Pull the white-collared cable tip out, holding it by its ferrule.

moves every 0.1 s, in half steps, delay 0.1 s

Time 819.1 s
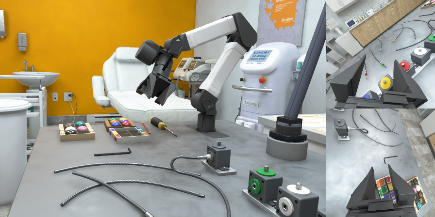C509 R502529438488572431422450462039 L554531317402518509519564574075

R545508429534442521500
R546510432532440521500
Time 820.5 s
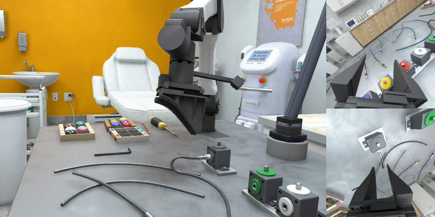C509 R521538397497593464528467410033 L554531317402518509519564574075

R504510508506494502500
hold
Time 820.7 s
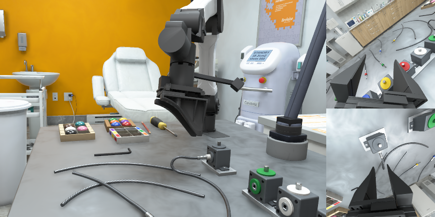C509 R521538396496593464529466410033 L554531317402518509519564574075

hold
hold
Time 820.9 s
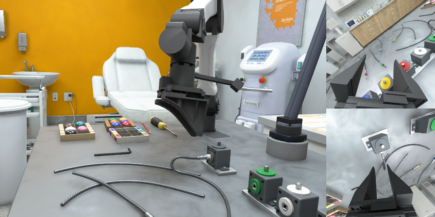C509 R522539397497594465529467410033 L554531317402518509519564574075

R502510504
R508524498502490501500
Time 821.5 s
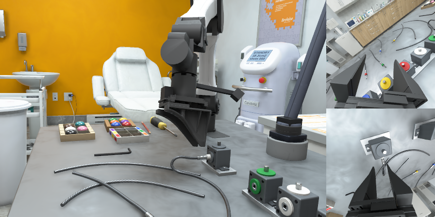C509 R523545395499593463534465413033 L554531317402518509519564574075

R509544489
R504532493
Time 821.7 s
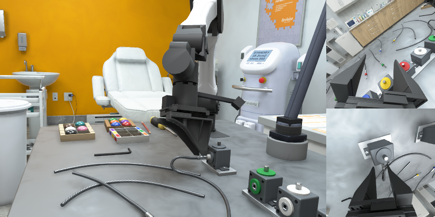C509 R524549393499592462536465414033 L554531317402518509519564574075

R504524498
hold
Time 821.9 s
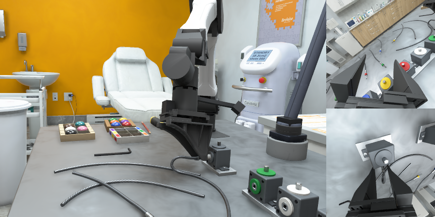C509 R524551392499592462536464414033 L554531317402518509519564574075

hold
hold
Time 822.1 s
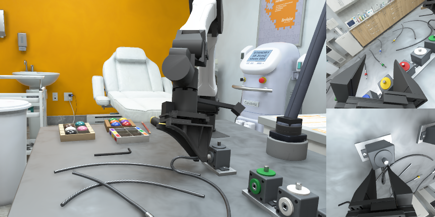C509 R524552392499592462536464414033 L554531317402518509519564574075

R506508494499502497487
R508506488498506496467
R508506491
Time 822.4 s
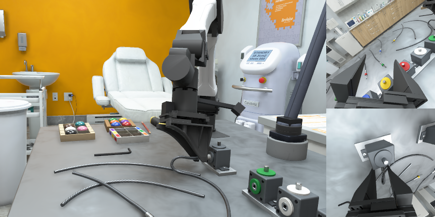C509 R524552392499592461536464414029 L554531317402518509519564574075

R507506497
hold
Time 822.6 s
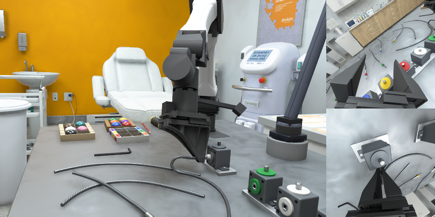C509 R524551391499592460534463413007 L554531317402518509519564574075

R502506497498500499500
R488502489497504505500
R471496483493506510500
R456490473489510517500
R442486464484512520500
R432480457481516525500
R423476453478518529500
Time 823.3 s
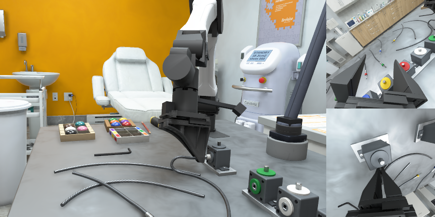C509 R523551391497592460533463413007 L554531317402518509519564574075

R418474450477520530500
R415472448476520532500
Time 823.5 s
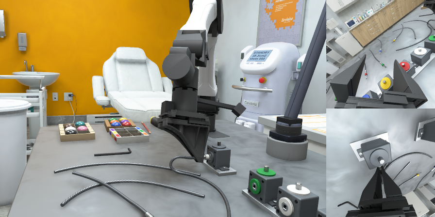C509 R522551391496592460533463413007 L554531317402518509519564574075

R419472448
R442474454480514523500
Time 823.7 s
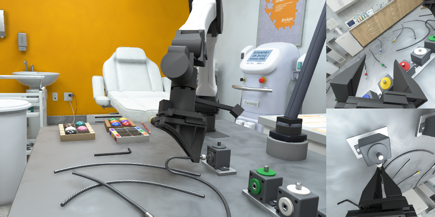C509 R518551390490590458532463413007 L554531317402518509519564574075

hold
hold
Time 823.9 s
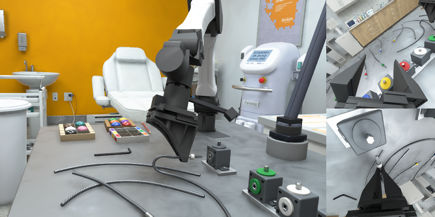C509 R513549386482587454531461413008 L554531317402518509519564574075

hold
hold
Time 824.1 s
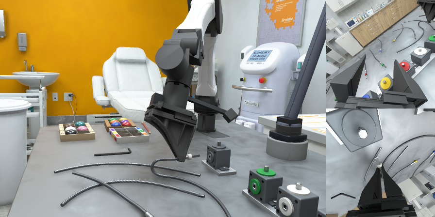C509 R512549385481586453531460414007 L554531317402518509519564574075

R488504485498498496500
R486518481505494489500
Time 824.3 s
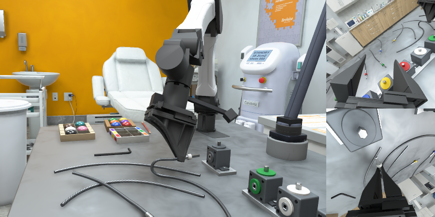C509 R512549385481586453531460414007 L554531317402518509519564574075

R485530483508492484500
R488536489510492485500
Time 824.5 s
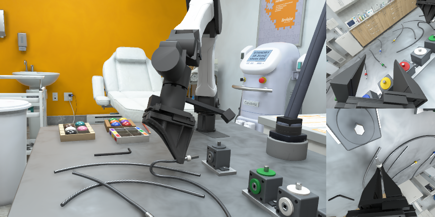C509 R511550384485587454532460414007 L554531317402518509519564574075

R491540499
R495540504
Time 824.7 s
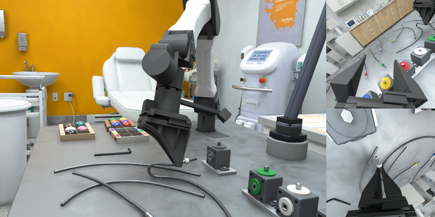C509 R510551382491589455532459414007 L554531317402518509519564574075

R493538510
hold
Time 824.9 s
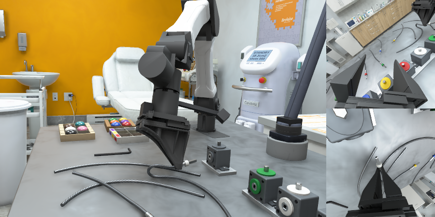C509 R510552381492588454533459415007 L554531317402518509519564574075

hold
R500500500500500500500
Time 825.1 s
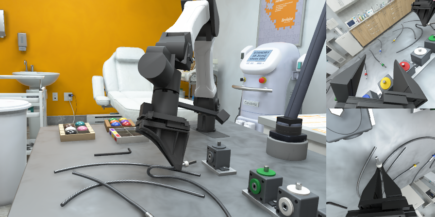C509 R510552381492588453533458415007 L554531317402518509519564574075

hold
hold
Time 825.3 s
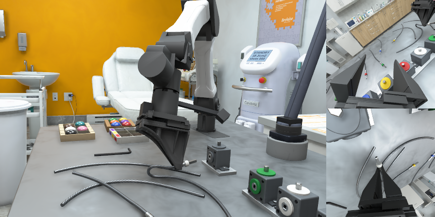C509 R510551380492588452533457416007 L554531317402518509519564574075

hold
R500500500500500500500
hold
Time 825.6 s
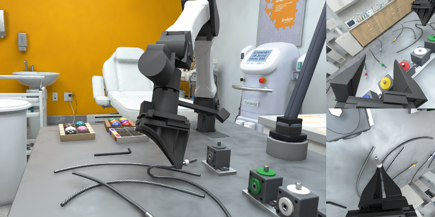C509 R510551380492588452533457416007 L554531317402518509519564574075

hold
hold
R499502502500500500515
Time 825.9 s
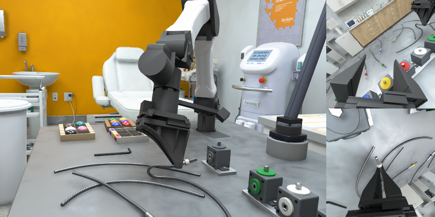C509 R511551380493587452533457416007 L554531317402518509519564574075

hold
hold
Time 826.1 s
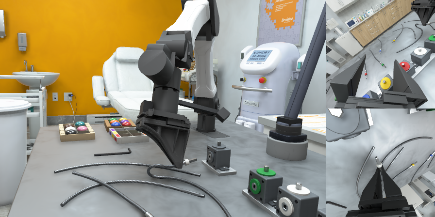C509 R510550380492587452533457416018 L554531317402518509519564574075

hold
hold
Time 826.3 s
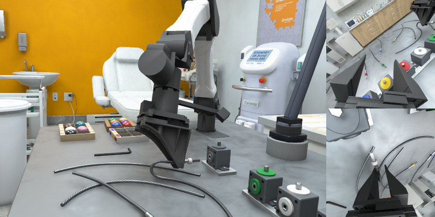C509 R510551380493587452533457416022 L554531317402518509519564574075

hold
R495520511500500500523
R492534519500500500538
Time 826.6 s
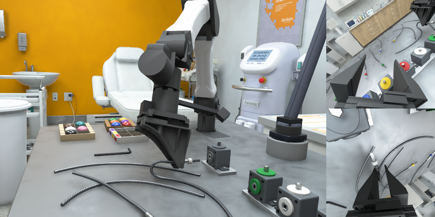C509 R510551380493587452533457416022 L554531317402518509519564574075

R497522519
R501502503
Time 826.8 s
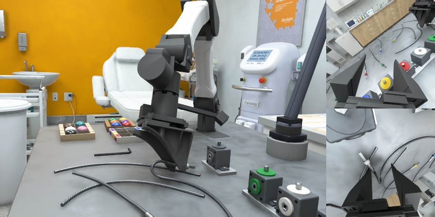C509 R510553381493587451533456417060 L554531317402518509519564574075

hold
hold
